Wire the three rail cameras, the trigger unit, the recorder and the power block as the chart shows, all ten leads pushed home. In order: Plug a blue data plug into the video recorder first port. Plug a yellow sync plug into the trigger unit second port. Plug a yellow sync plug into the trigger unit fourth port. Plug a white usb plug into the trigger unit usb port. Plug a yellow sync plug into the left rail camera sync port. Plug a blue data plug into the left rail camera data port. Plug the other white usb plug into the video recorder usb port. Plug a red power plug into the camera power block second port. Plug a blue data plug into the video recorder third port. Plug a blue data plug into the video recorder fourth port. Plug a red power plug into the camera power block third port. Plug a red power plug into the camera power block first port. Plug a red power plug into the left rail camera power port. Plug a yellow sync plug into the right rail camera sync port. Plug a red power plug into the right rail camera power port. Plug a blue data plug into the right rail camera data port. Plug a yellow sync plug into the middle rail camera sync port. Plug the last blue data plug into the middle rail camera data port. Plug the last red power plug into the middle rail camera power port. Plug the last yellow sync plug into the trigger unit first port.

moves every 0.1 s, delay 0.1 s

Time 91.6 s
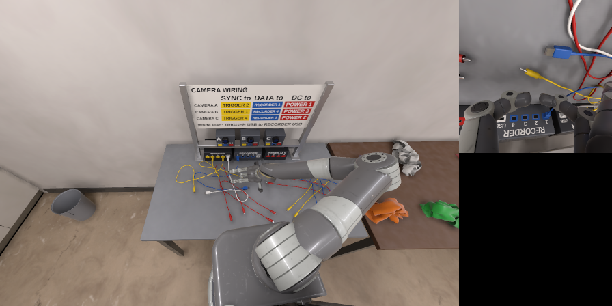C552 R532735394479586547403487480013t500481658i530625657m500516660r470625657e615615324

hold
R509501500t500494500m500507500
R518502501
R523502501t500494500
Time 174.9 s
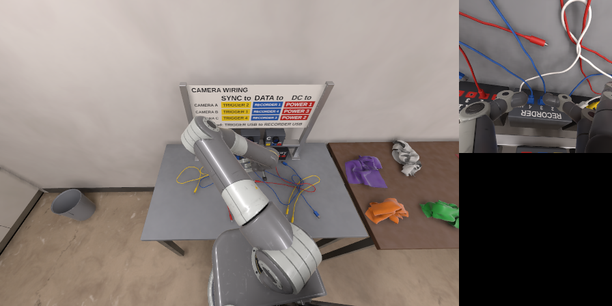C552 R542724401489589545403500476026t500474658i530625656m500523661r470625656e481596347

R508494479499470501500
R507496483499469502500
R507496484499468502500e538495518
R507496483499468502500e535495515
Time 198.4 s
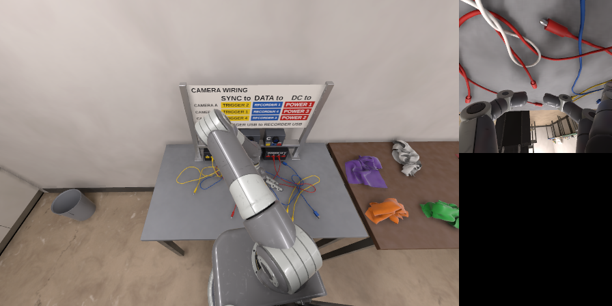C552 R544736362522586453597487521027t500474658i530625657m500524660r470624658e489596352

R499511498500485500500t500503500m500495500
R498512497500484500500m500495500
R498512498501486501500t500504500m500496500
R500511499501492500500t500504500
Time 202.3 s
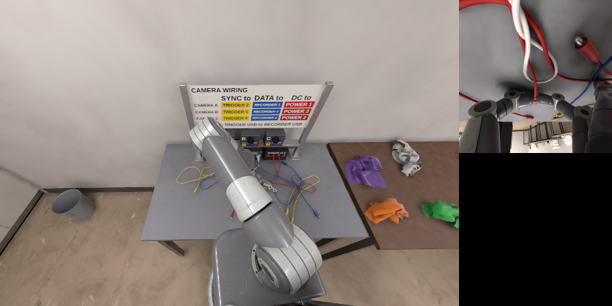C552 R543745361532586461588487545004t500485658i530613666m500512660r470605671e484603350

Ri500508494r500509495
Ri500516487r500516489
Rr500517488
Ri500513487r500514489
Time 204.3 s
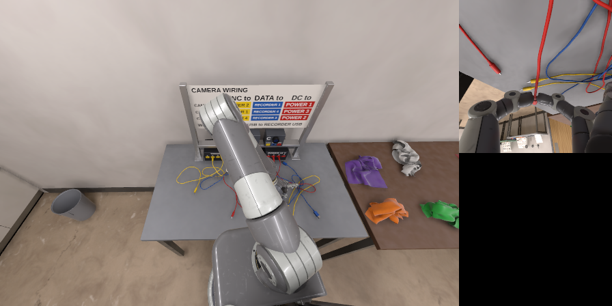C552 R577725343546586480551492585004t500485658i530626656m500512661r470626656e498579349

R539489502498470499500
R530493513498470499500
R522496524498469499500
R517498532498469499500
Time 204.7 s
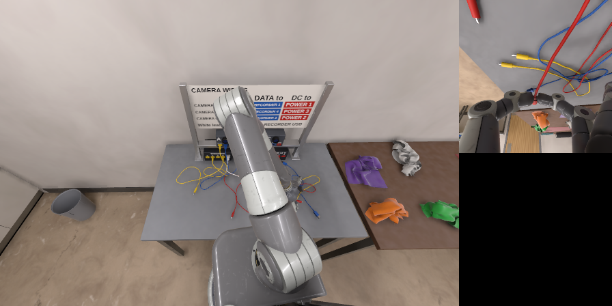C552 R591722348551586501506496600004t500485658i530626656m500512661r470626656e506577351

R513499536498469499500
R509500537498469499500
R504502537499469499500
R500503537499470498500
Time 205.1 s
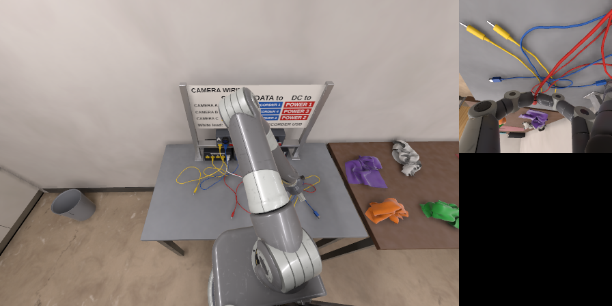C552 R595722365546586521459499591004t500485658i530626656m500512661r470626656e509580354

R494504537499470498500
R487505536499469498500
R480506534500469498500
R472509533500469498500
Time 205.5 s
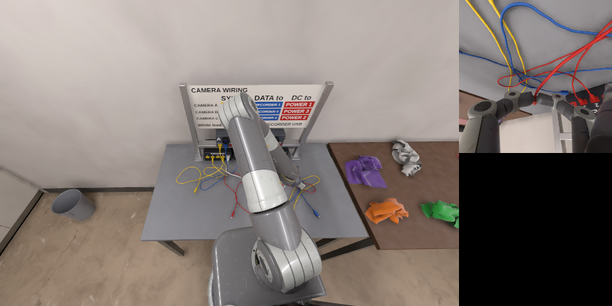C552 R589724381534585539422503562004t500485658i530626656m500512661r470626656e506586356

R465511534500469498500
R460512534500470498500
R463513534500473499500
R469514535500477499500e492518502
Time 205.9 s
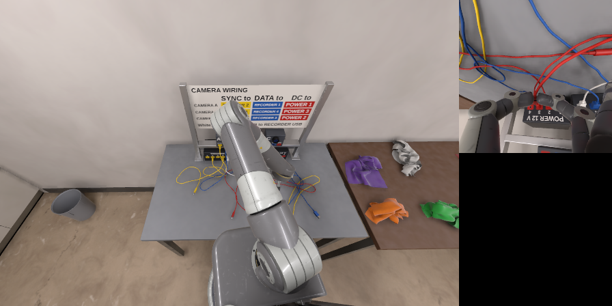C552 R573730397516585550402506521004t500485658i530626656m500512661r470626656e501593356

R479514534500484499500
R488513531501491500500
R495510523501496500500
R499507515
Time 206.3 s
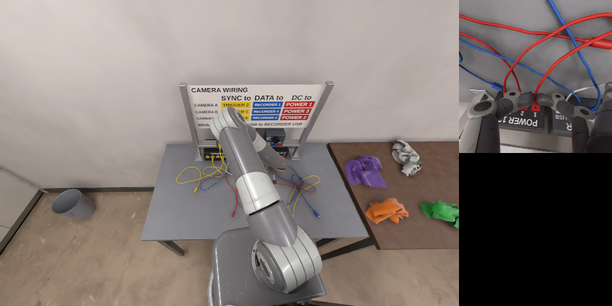C552 R566735410509585552400508504004t500485658i530626656m500512661r470626656e500600357

R500503508
R500501502500500501500
hold
hold
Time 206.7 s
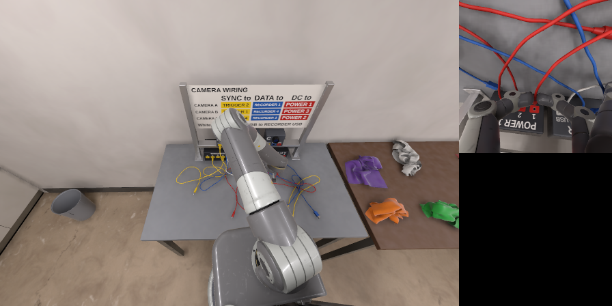C552 R566736412508585552400507504004t500485658i530626656m500512661r470626656e501600358

hold
hold
hold
R501499507500499502500
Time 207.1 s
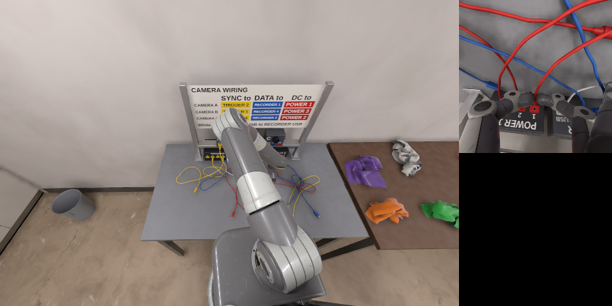C552 R566736412508585552400507504004t500485658i530626656m500512661r470626656e501600358

R502499513499498503500
R502499515499498504500
R502499515499498504500
R501499512499499503500
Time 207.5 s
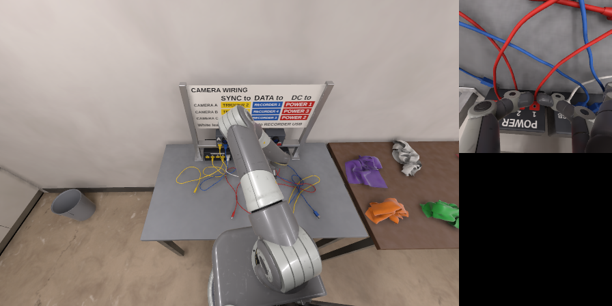C552 R566736418502586551400502501004t500485658i530626656m500512661r470626656e509599360

R500500509
R499500508500498500500
R499500507500496500500e500504501
hold
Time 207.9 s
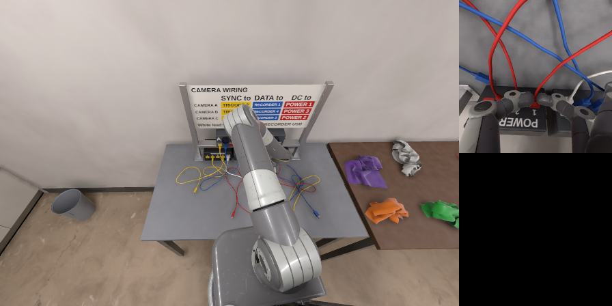C552 R567736421499586551400501497004t500485658i530626656m500512661r470626656e511599361

hold
hold
R499499507501499500500
R499500510501498500500
R499499512500497501500
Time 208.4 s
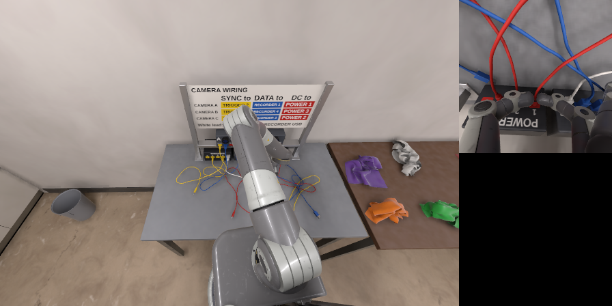C552 R567736422499586551400501496004t500485658i530626656m500512661r470626656e511600362

R499498513
R499498513501499500500
hold
Ri500499501
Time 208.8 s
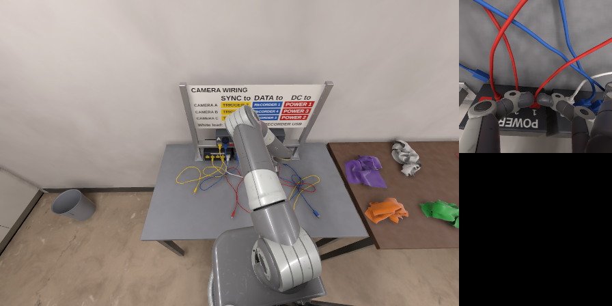C552 R567736423497586550400500494003t500485658i530626656m500512660r470626656e512600362

hold
hold
R498498514
R498498516
hold
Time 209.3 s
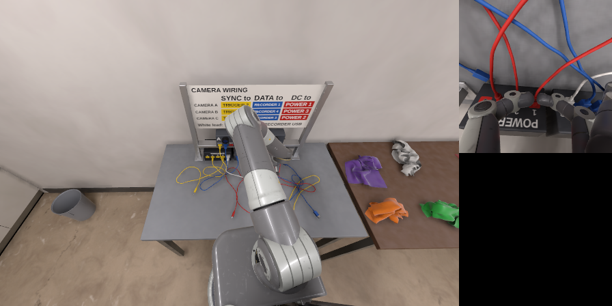C552 R567736423497586550400500494003t500486657i530626656m500512660r470626656e512600362

hold
hold
R498498508t500491501i500499501m500509500r500499501
R498498502t500486502m500514500
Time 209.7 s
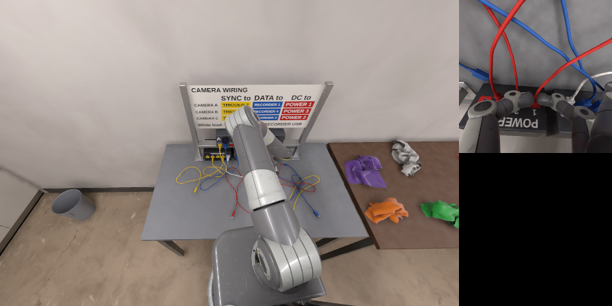C552 R567736423497586550400501494003t500485658i530626656m500512660r470626656e512600362

R498498501t500485502m500516500
R500499498t500487501m500510500r500499501
R501496496t500491500m500501500
R502491494501500501500
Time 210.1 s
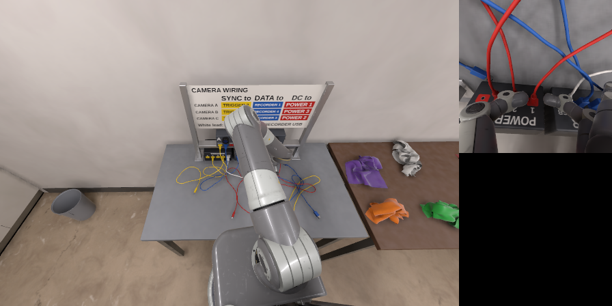C552 R566735422497586551400501493031t500472658i530625657m500526660r470625657e512599361

R502486494505498501500t500502500i500499500
R502484497509497501500t500505500m500498500
R501486501511497501500t500506500i500500499
R501489502509498501500
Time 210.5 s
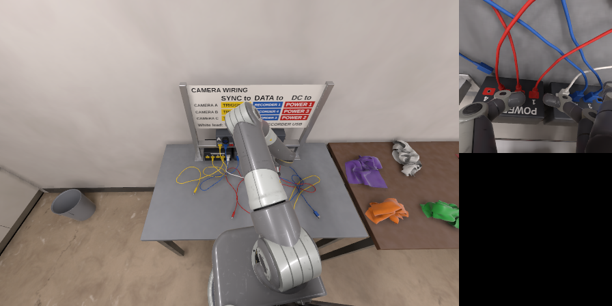C552 R567729421494581559400500490028t500472658i530623658m500523660r470625657e513596361

R501494501505499500500i500501500
R500499500502499500500i500500501
Ri500500501
hold
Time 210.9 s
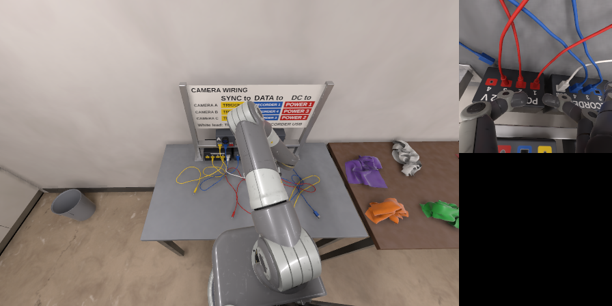C552 R567727421493577564401501488025t500475658i530625657m500522660r470625657e514595361

hold
R498506502
R497513504t500503499i500499500m500496499r500499501
R498516505500500501500t500500499i500501499m500500501r500500499e500517504
